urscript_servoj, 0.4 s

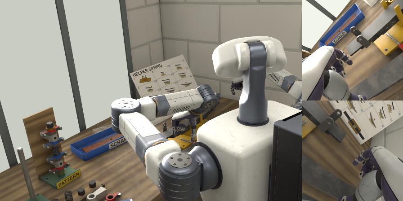R joints 62 63 -41 65 72 -65 -29, 645 -574 932, 10 -23 -97, 95 30 3, 50, tips 15 2 124, 15 91 125, 6 44 74, -10 40 66, -21 39 59. L joints 96 -3 -93 94 61 -103 104, 498 -98 930, 0 12 -99, -98 -22 -3, 49, tips 15 -3 124, 15 -91 125, 6 -43 74, -10 -40 66, -21 -39 59. Torso joints 608. Base. Camera -501 608 1598, 80 -46 -38, -52 -85 -9
servoj([1.0829, 1.0939, -0.7091, 1.1323, 1.2587, -1.1362, -0.5025]) # right
rq_move(122) # right
set_thumb([0.015, 0.002, 0.124]) # right
set_index([0.015, 0.091, 0.125]) # right
set_middle([0.006, 0.044, 0.074]) # right
set_ring([-0.010, 0.040, 0.066]) # right
set_little([-0.021, 0.039, 0.059]) # right
servoj([1.6773, -0.0445, -1.6300, 1.6384, 1.0587, -1.8047, 1.8067]) # left
rq_move(125) # left
set_thumb([0.015, -0.003, 0.124]) # left
set_index([0.015, -0.091, 0.125]) # left
set_middle([0.006, -0.043, 0.074]) # left
set_ring([-0.010, -0.040, 0.066]) # left
set_little([-0.021, -0.039, 0.059]) # left
set_torso([0.608])
set_base([0.000, 0.000, 0.0000])

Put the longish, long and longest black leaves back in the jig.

servoj([0.9901, 1.1135, -0.7335, 1.1416, 1.2847, -1.0241, -0.5096]) # right
rq_move(123) # right
set_middle([0.006, 0.044, 0.073]) # right
set_ring([-0.010, 0.040, 0.065]) # right
servoj([1.6186, -0.0509, -1.6989, 1.6531, 1.0086, -1.7648, 1.8526]) # left
rq_move(126) # left
set_torso([0.609])
set_base([0.000, 0.000, -0.0002])
